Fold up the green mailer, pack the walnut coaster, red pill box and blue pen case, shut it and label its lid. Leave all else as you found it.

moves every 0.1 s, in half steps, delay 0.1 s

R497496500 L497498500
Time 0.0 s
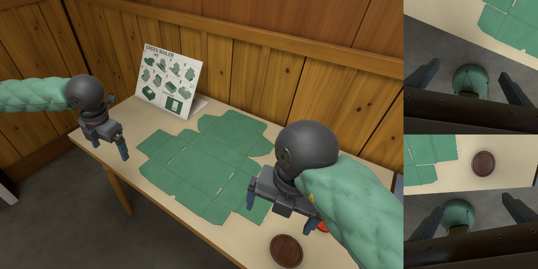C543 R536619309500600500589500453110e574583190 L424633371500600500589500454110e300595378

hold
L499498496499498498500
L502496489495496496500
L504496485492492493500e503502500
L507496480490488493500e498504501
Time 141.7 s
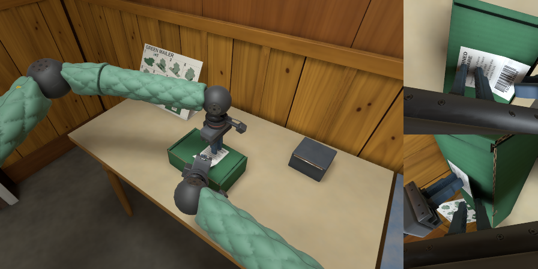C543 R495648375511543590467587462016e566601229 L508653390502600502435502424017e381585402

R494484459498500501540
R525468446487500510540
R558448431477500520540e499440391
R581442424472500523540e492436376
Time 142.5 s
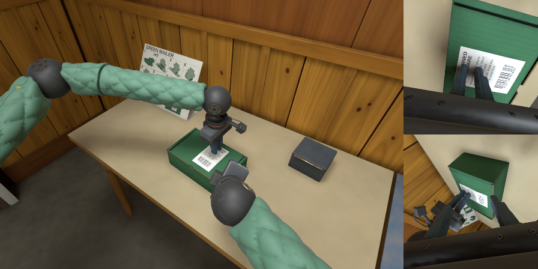C543 R515634349500564577452567444070e565587192 L508653390502600502435503424016e381585402

R587458430472500523500e493516440 L474484472
R554470452482500516500e496510468 L468490467
R517488482 L466492468
R498500501497500500500 L472500473
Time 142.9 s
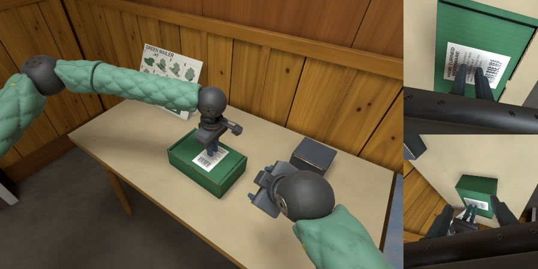C543 R533626336489576565442548434070e563589176 L503651384502600502435503424017e377582403

L480506480
L489512488
L495512496e510510500
L496512498e512510499
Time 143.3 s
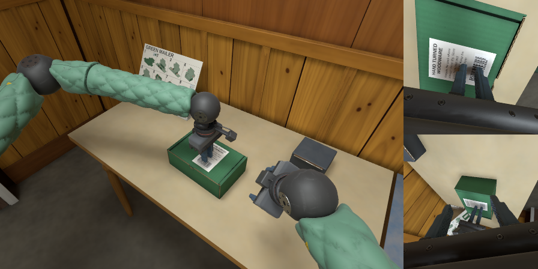C543 R534626336489576564442547433070e563589177 L499652380502600502435503424017e374582404

L497510500e514512499
L497508500
L497506500
L496482501
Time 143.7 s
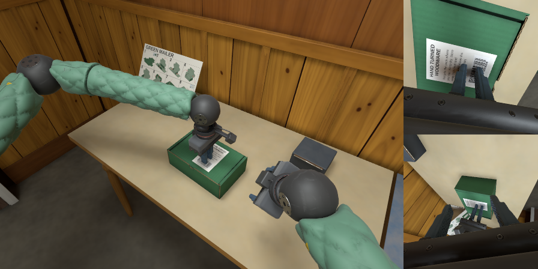C543 R533626335489576564442547433070e563589177 L499654380502600502435503424017e374582403

L490456503
L476446511
L456454521500500500540e465488506
L431460534499500498540e441490512
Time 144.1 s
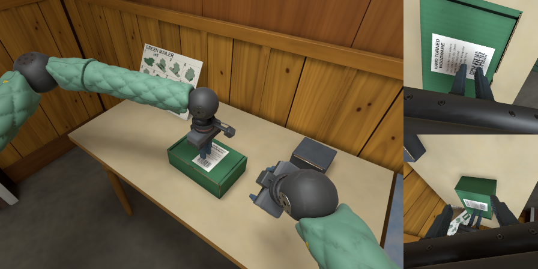C543 R534626336489576564442547433070e563589177 L496647382502600502435503424017e369579404

L412456549499500498540e421492514
L402456553500500500540e412496513
L406456551500500500539e417498509
L404454552e413500508
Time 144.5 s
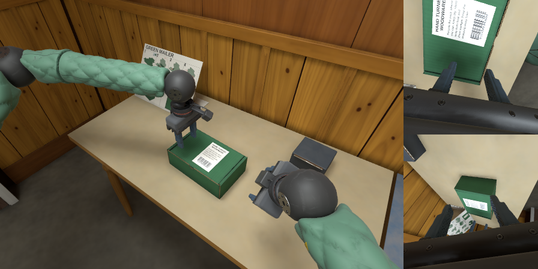C543 R533626336489576564442547433070e563589177 L478638392503600502435503424066e348576407

L402454553e414502505
L404454552e418502501
L407456550e423504498
L440472530
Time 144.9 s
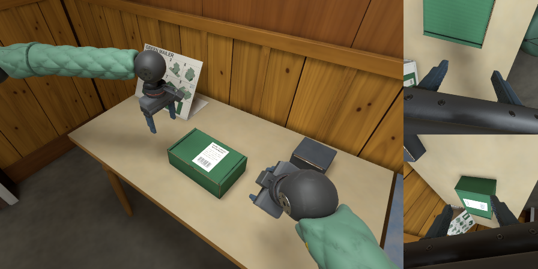C543 R533626336489576564442547433070e563589176 L457628403503600502435503424080e327576407

L476488511
L497498500
hold
hold
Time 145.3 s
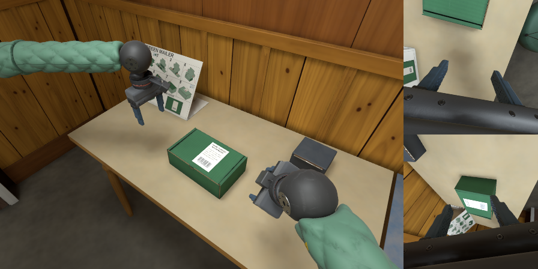C543 R534626336489576564442547433070e563589177 L452626406503600502435503424080e324576406

hold
R494494499
hold
hold
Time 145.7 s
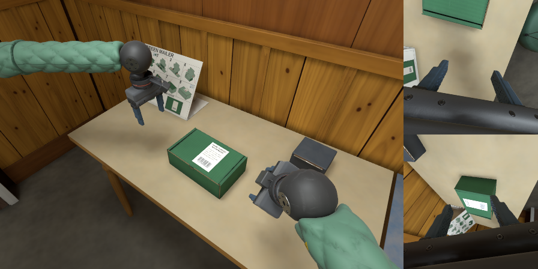C543 R533626336489576564442547433070e563589177 L452626406503600502435503424080e324576406

hold
R497496500
hold
hold
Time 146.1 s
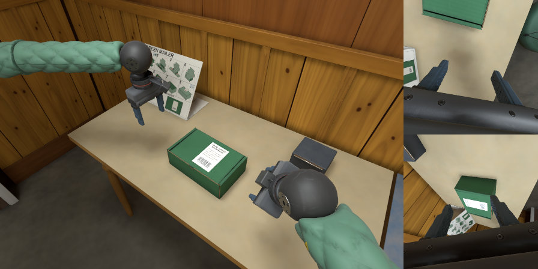C543 R533626336489576564442547433070e563589177 L452626406503600502435503424080e324576406

hold
hold
hold
hold
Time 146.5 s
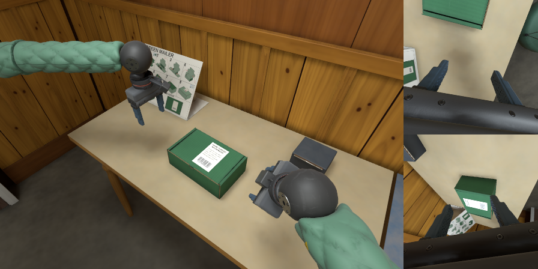C543 R533626336489576564442547433070e563589177 L452626406503600502435503424080e324576406

done
